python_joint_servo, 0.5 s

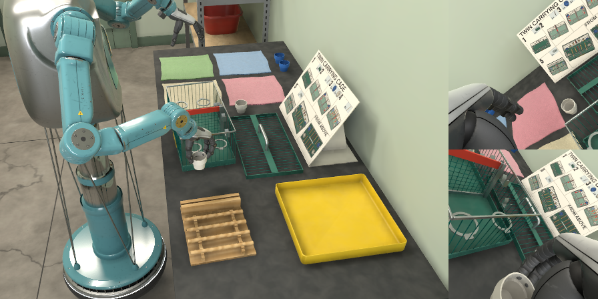R joints -20 49 2 119 46 -56 -1, 335 -344 950, -6 -3 -100, 93 37 -6, 44, tips 15 15 124, 22 75 125, 4 74 125. L joints 43 32 -42 125 27 -103 52, 447 160 1126, 0 0 -100, -100 0 0, 96, tips 15 12 123, 21 -106 124, 4 -106 125. Torso joints 467. Base. Camera 28 -1470 1855, 26 75 -60, 94 -33 -1
right.servo_j([-0.342, 0.864, 0.028, 2.074, 0.810, -0.976, -0.024])
right.gripper.move(0.044)
right.move_thumb(0.015, 0.015, 0.124)
right.move_index(0.022, 0.075, 0.125)
right.move_middle(0.004, 0.074, 0.125)
left.servo_j([0.747, 0.562, -0.730, 2.178, 0.471, -1.806, 0.909])
left.gripper.move(0.096)
left.move_thumb(0.015, 0.012, 0.123)
left.move_index(0.021, -0.106, 0.124)
left.move_middle(0.004, -0.106, 0.125)
torso.move(0.467)
base.move(0.000, 0.000, 0.000)

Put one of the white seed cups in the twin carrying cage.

right.servo_j([-0.113, 0.835, -0.113, 2.305, 0.702, -1.285, 0.234])
right.gripper.move(0.030)
right.move_thumb(0.016, 0.026, 0.123)
right.move_index(0.021, 0.066, 0.124)
right.move_middle(0.004, 0.071, 0.125)
